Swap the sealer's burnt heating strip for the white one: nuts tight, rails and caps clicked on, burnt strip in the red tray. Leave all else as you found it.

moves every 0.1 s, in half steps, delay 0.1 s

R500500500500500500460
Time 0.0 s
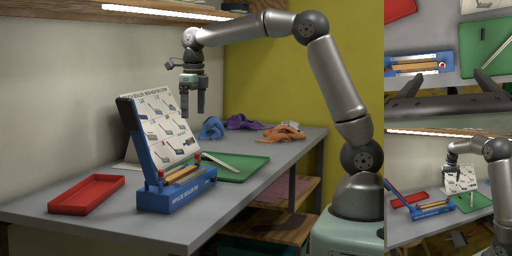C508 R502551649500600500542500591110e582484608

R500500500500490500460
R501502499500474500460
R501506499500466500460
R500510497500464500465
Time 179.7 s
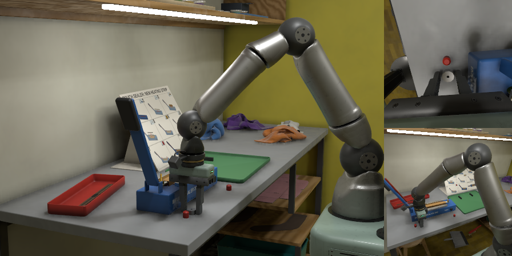C508 R501606576500600500409500541033e569490594

hold
hold
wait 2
R500494500
R500490500
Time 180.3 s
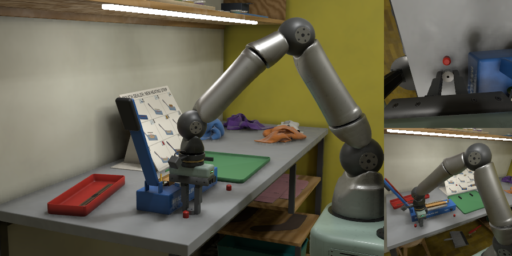C508 R501606576500600500409500541023e569490594

R500484500
R500480500500496500500
R500476500500484500500
R497472500500470500500
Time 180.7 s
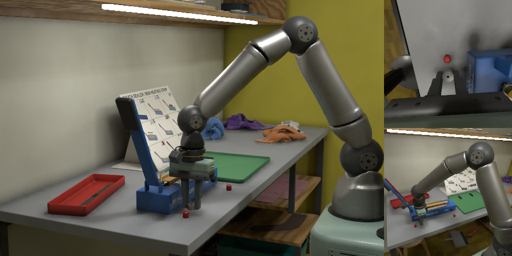C508 R501602576500600500408500538023e571489594

R493462505500464500500
R489452506500462500500
R482448508500462500500
R475452513500464500500
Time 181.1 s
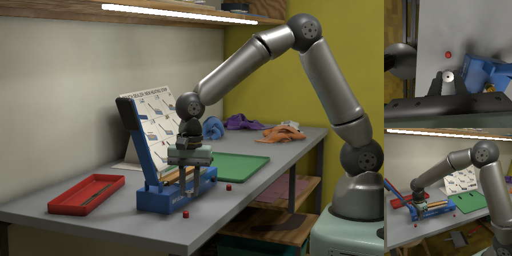C508 R499592577500600500401500511023e574487596

R470456516500464500500
R464460519500464500500
R457466521500464500500
R456472522500462500500
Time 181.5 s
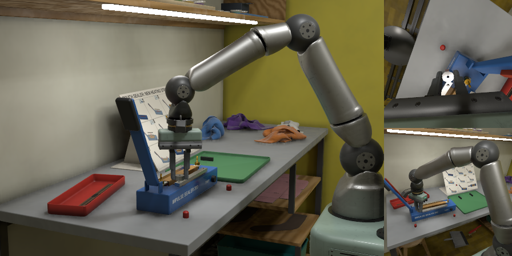C508 R492583581500600500401500483023e574487599

R457478521500462500500
R461486519500464500500
R468490514500464500500
R476494511500466500500
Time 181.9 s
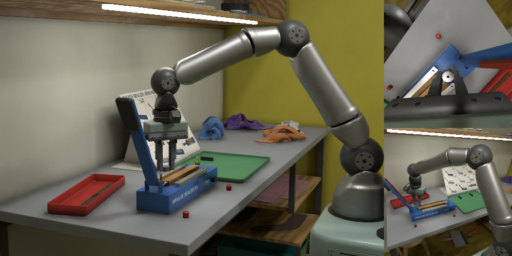C508 R483579585500600500410500455023e568491603

R489498506500476500500
R496500502501488501500
hold
hold
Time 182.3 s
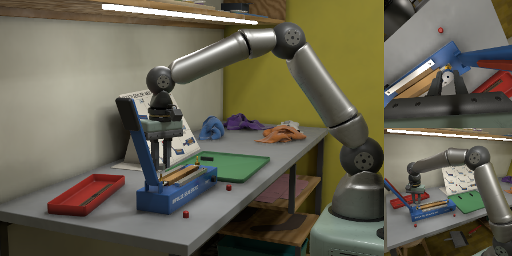C508 R480578586500600500418500442023e565493604

R499500501
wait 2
R500506500
R501512499
R501514499
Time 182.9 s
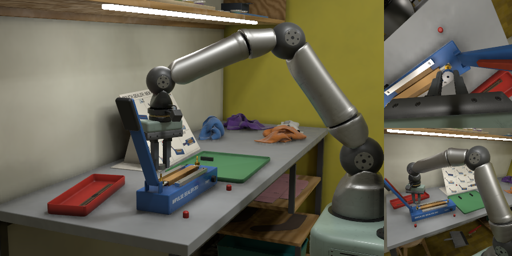C508 R480578586500600500418500442023e565493604

R500512500
R500510500
R500510500
hold
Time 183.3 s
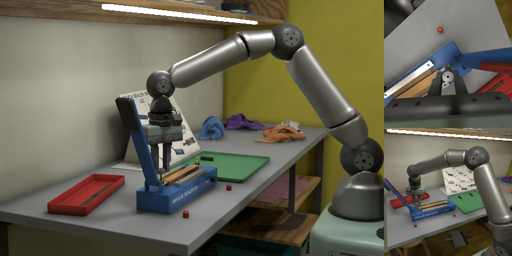C508 R480581586500600501418500442023e564493604

hold
hold
R500508500
R500516500499494499500
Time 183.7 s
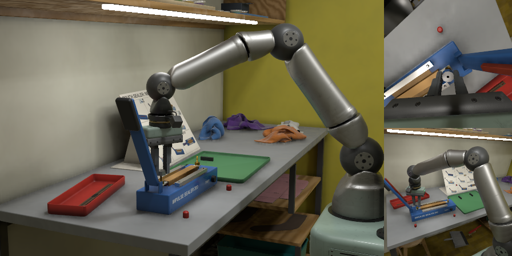C508 R480582586500600501418500442023e564493604

R500512500499464499500
R500504500500432500500
R501500501501418501500
R500500500500416500500
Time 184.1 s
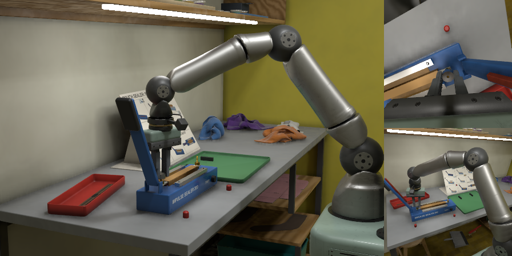C508 R480584586500600500437500422023e563495606

R500500500500416500500
R500500500500422500500
R500504500500452500500
R500508500500492500500
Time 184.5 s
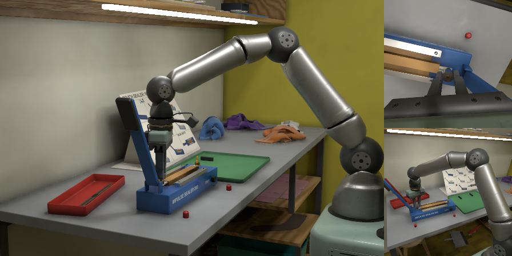C508 R480584586500600500496500400023e562496611

R501506499500542500500
R500502500500584500500
R500500500500602500500
R500500500500604500500
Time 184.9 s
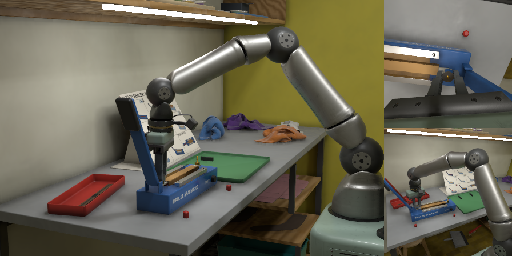C508 R480585586500600500469500405023e562495609

R500500500500602500500e506494470
R500500500500602500500
R500500500500604500500
R500500500500604500500
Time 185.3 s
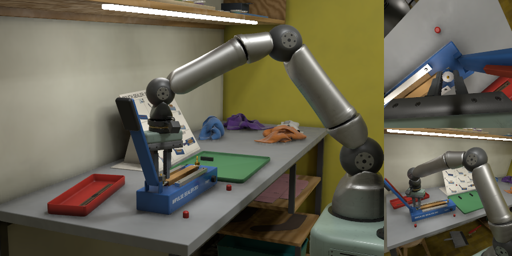C508 R480585586500600500410500455023e563494603

R500500500500604500500
R500500500500604500500
R500500500500604500500
R500500500500604500500
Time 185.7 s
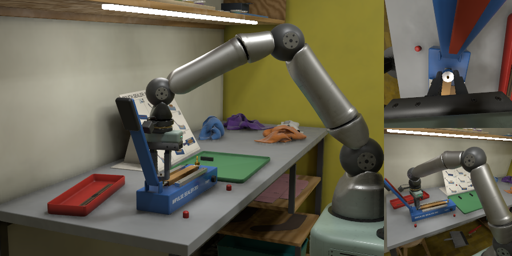C508 R480585586501600500406500534023e564494598

R501500501500604500500
R501502501500604500500
R501502501500602500500
R500502500500604500500
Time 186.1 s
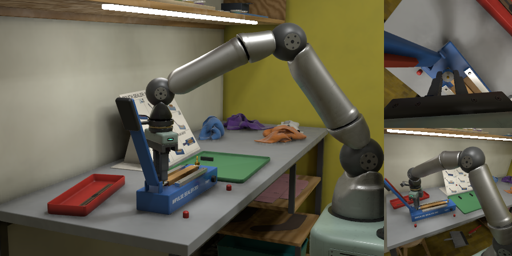C508 R480585586500600500459500591023e564493594

R500502500500604500500
R500502500500604500500
R501502501500604500500e503500470
R501502501500604500500
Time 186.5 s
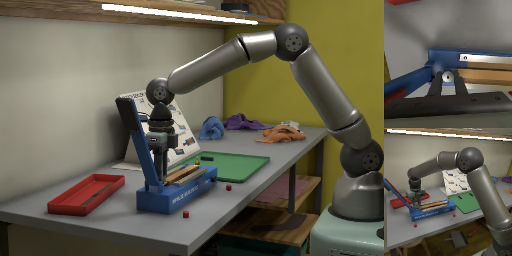C508 R480585586500600500537500593023e564494589

R501502501500604500500
R500502500500602500500
R500502500500602500500
R500502500500598500510
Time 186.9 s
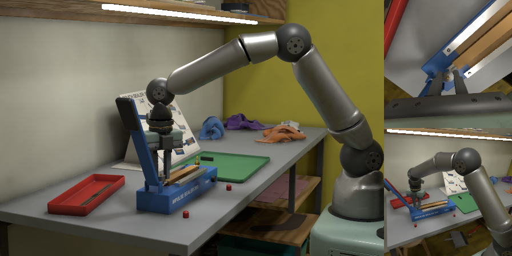C508 R480585586500600500593500538023e565494583

R501502501500560500500
R500502500500520500500
hold
hold
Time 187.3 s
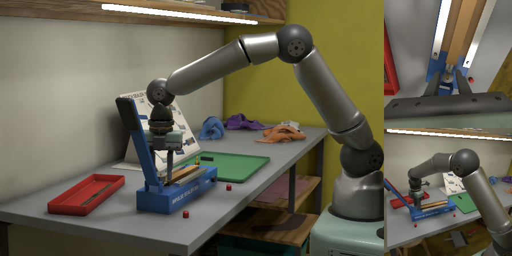C508 R480586587500600500600500491033e565495580

hold
R500500500500454500500
R500500500500410500500
R500498503501398501500
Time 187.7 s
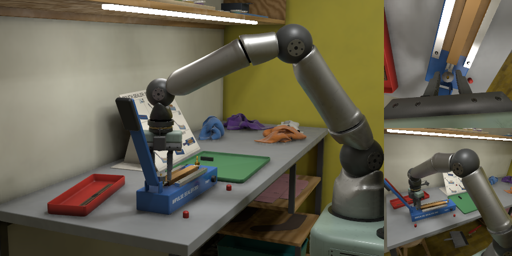C508 R480586586500600500600500506033e565494581

R500498500500396500500
R500500500500396500500
R500500500500396500500
R501500499500396500500
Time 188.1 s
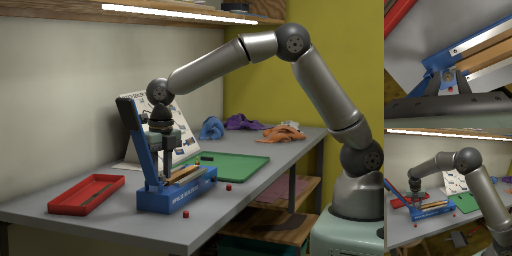C508 R480586586500600500565500576033e565493587

R500500500500396500500
R500500500500396500500
R500500500500396500500
R499500501500398500500
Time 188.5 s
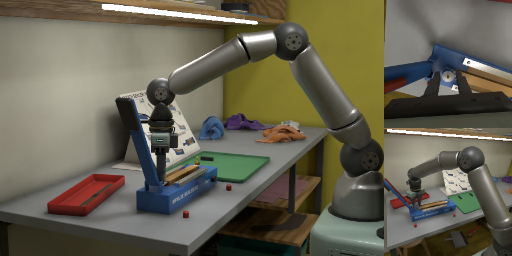C508 R480586586500600500490500600033e564493592

R499500501500398500500e498502514
R500500500500396500500
R501500499501396501500
R501500501501396501500
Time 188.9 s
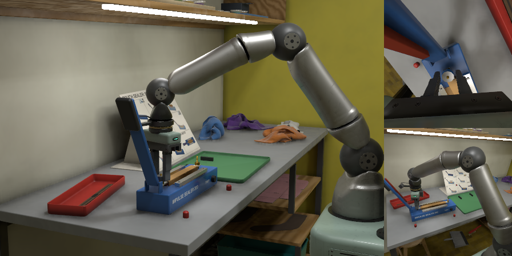C508 R480586586500600500422501562033e564493596

R500500500500396500500
R500500500500396500500
R500500500500398500500
R500500500501396499500
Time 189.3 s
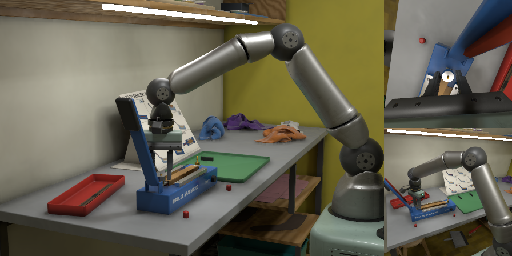C508 R480586586500600500401500487033e564494601

R499500501500396500500
R500500500500396500500
R500500500500398500500
R500500500500398500500
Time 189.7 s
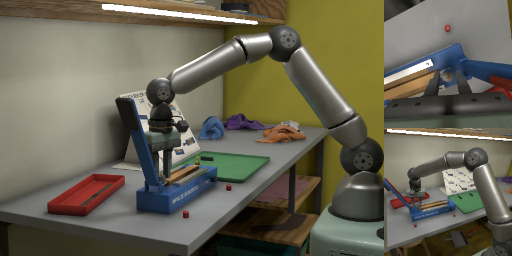C508 R480586586500600500441500419033e563495607

R500500500500404500500
R500500500500440500500
R500500500500480500500
hold
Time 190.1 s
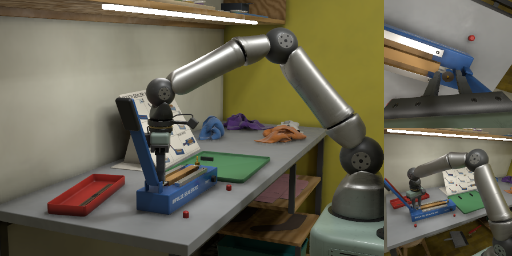C508 R480586586500600500502500400033e562496611

R500500500500500500467
R500500500
hold
hold
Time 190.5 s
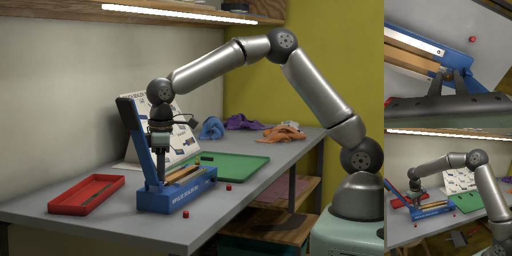C508 R480586586500600500503500400023e562496612

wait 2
R500500500500546500500
R500500500500590500500
R500500500500602500500
R500500500499604501500
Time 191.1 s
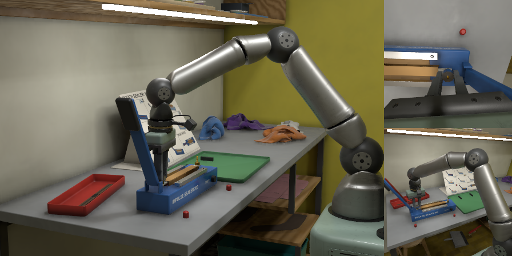C508 R480586586500600500460500408023e562495609

R500500500499604501500
R500500500500604500500
R500500500500604500500e506494470
R500500500500604500500
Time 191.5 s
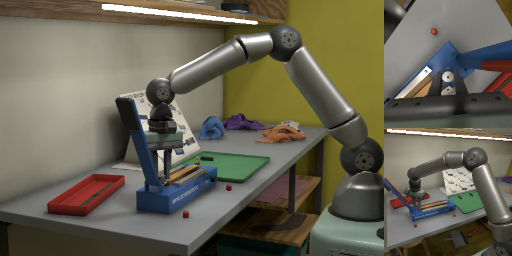C508 R480586586500600500406500465023e563494604

R501500501500602500500
R501502501500602500500
R501502501500604500500
R501502501500604500500
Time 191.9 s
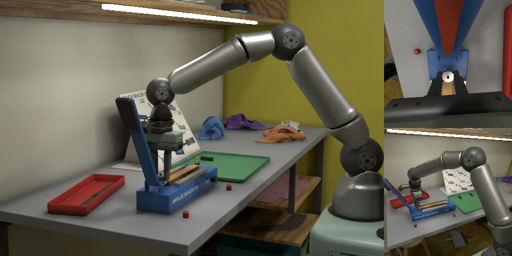C508 R480586586500600500410500543023e564493598

R501502501500604500500
R501502501500604500500
R501502501500604500500
R501502501500604500500
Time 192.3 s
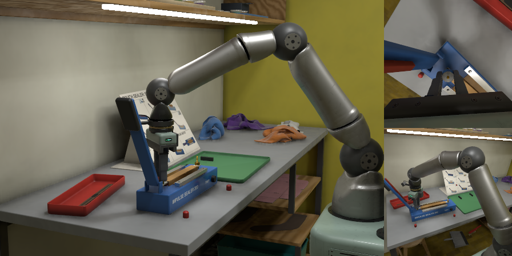C508 R480586586500600500468500595023e564493593

R501502501500604500500
R501502501500604500500
R501502501500604500500
R501502501500604500500
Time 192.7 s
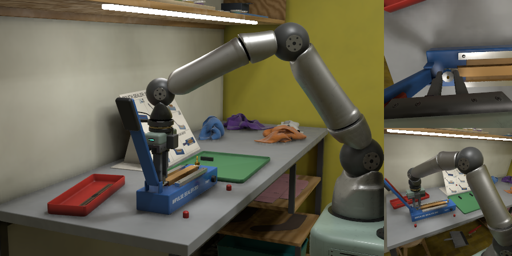C508 R480586586500600500547500588023e565493589

R501502501500604500500e501504472
R501502501500604500500
R500502500500602500500
R500502500500596500510
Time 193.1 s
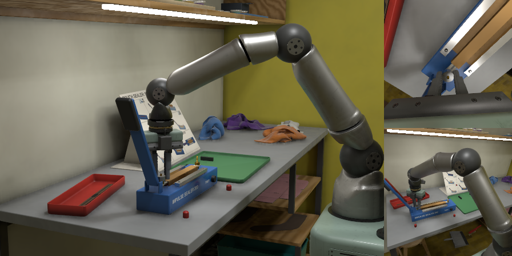C508 R480586586500600500596500528023e565494583

R500502500500560500500
hold
hold
R501500499500492500500
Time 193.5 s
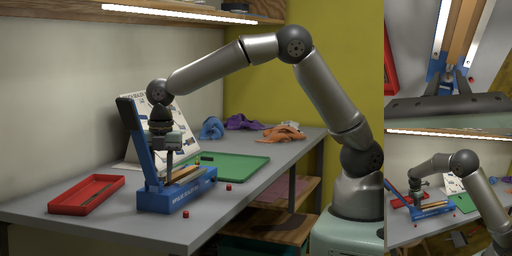C508 R480586586500600500600500492033e565495580

R500500500500454500500
R500500500500414500500
R500498500500398500500
R500498500500394500500
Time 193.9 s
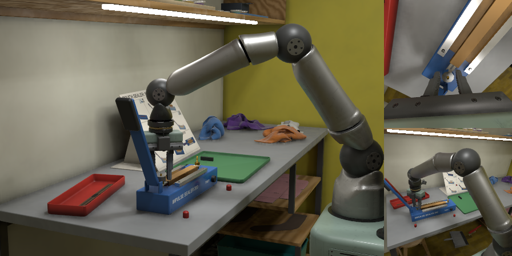C508 R480586586500600500593500536033e565494582

R499500501500394500500
R500500500500394500500
R500500500500394500500
R500500500500394500500
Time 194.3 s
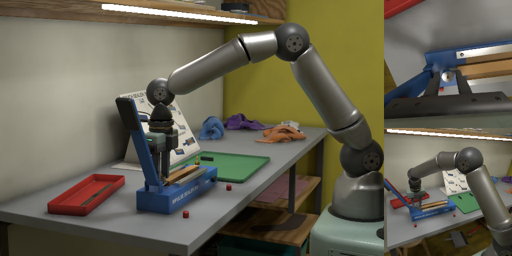C508 R480586586500600500537500593033e565493588

R500500500500396500500
R500500500500394500500
R500500500500394500500e499500516
R500500500500396500500
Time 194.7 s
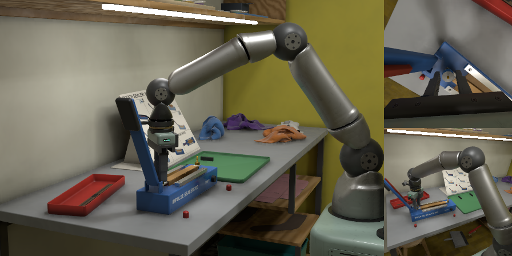C508 R480586586500600500458500591033e564493593

R500500500500394500500
R500500503500394500500
R500500500500394500500
R501500499500394500500
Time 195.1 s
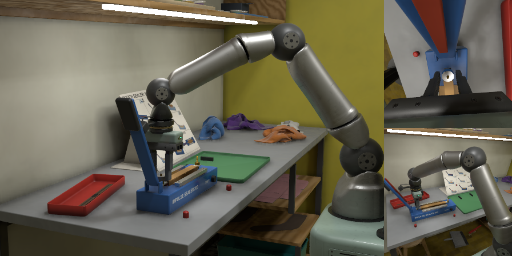C508 R480586586500600500405500531033e564493598

R500500500501394501500
R500500500501396501500
R500502500500396500500
R500500500500402500500
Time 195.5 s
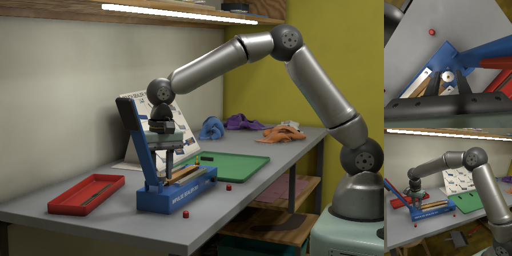C508 R480586586500600500412500452033e563494603

R500500500500440500500
R500500500500480500500
hold
R500500500500500500467
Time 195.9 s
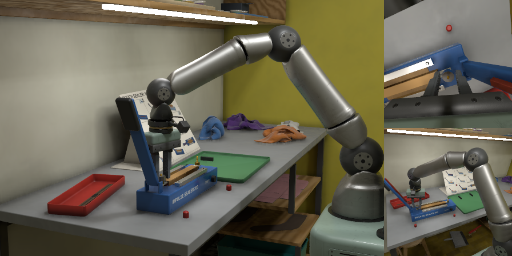C508 R480586586500600500436500423033e563495606

hold
hold
hold
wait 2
R500500500500546500500
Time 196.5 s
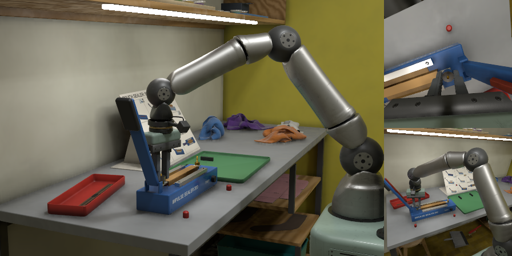C508 R480586586500600500436500423023e563495606

R500500500500592500500
R500500500500606500500
R500500500500606500500
R500500500500604500500
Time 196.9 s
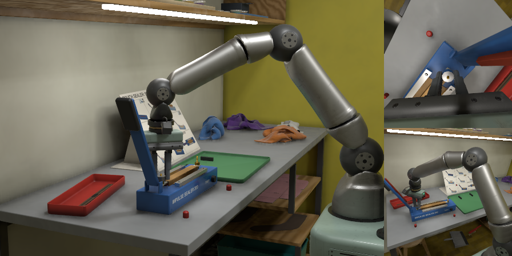C508 R480586586500600500402500479023e563494603

R500500500500606500500
R500500500500606500500
R500500500500606500500e504496471
R500500500500606500500
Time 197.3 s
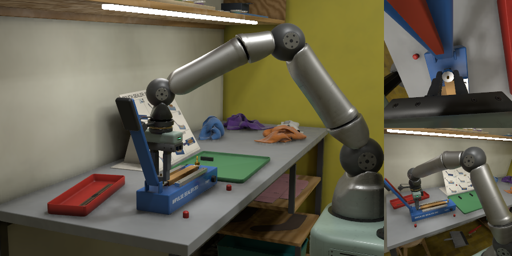C508 R480586586500600500418500557023e564494598

R500500500500606500500
R500500500500606500500
R500500500500606500500
R500500500500604500500
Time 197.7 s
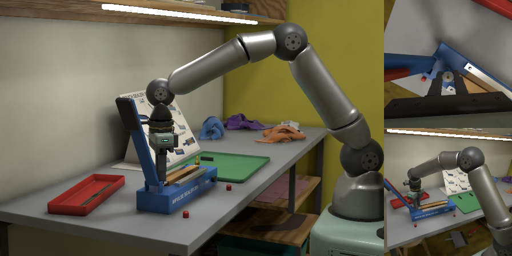C508 R480586586500600500485500599023e564493592

R500500500500604500500
R500500500500606500500
R500500500500606500500
R500500500500606500500
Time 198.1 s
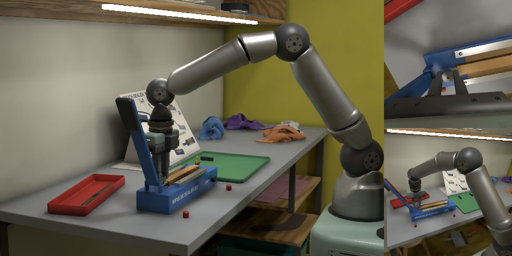C508 R480586586500600500562500579023e564494587

R500500500500606500500
R501502501500606500500e503504470
R501500501500598500510
R500500500500560500500
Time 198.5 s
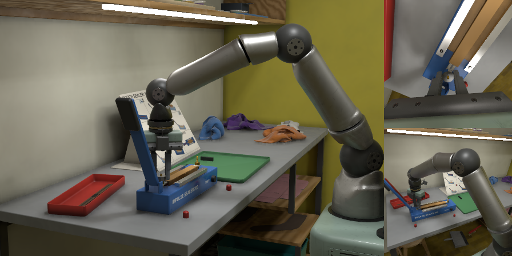C508 R480586586500600500600500509023e565494582

R500500500501520501500
hold
R500500500500492500500
R500500503500454500500
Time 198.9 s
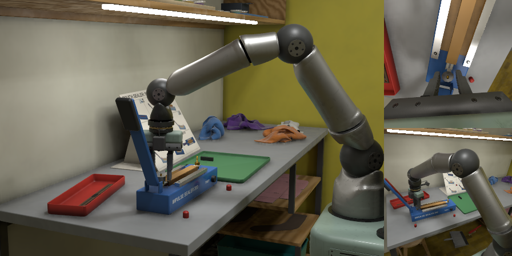C508 R480586586500600500600500492033e565495579

R500500500500416500500
R500500500500400500500
R500500500500396500500
R500500500500396500500
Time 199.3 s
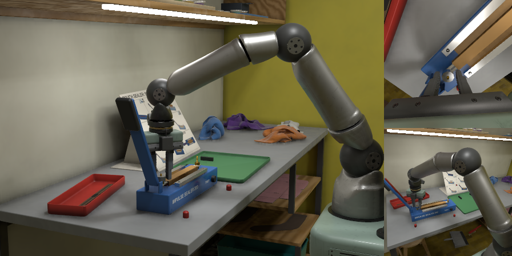C508 R480586586500600500585500553033e565494584

R500500500500398500500
R500500500500398500500
R500500500500396500500
R500500500500396500500
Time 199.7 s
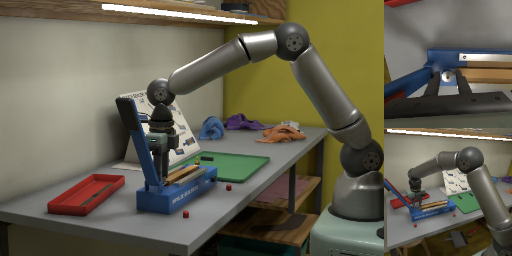C508 R480586586500600500522500598033e565493589

R500500500500398500500
R500500500500398500500
R500500500500396500500
R500500500500398500500
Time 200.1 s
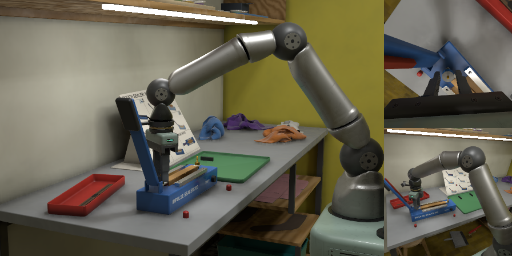C508 R480586586500600500445500584033e564493594

R500500500501398501500
R500500500501396501500e499502513
R500500500500396500500
R499500499501398499500
